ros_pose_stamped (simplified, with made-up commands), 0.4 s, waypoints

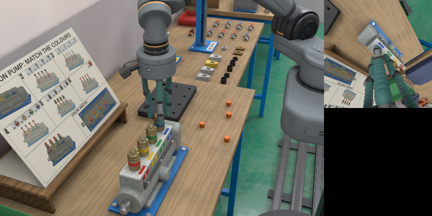R 481 191 941, 0 0 -100, -100 6 0, 37. Base. Camera 182 950 1512, 30 -78 -56, -94 -34 -3
pose: {position: {x: 0.4814, y: 0.1909, z: 0.9412}, orientation: {x: -0.687, y: 0.726, z: 0.001, w: 0.000}}
gripper: {position: 0.0370}
base: {forward: 0.0000, left: 0.0000, turn_left: 0.000}

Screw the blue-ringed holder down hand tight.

pose: {position: {x: 0.4814, y: 0.1910, z: 0.9418}, orientation: {x: -0.935, y: 0.355, z: 0.001, w: 0.000}}
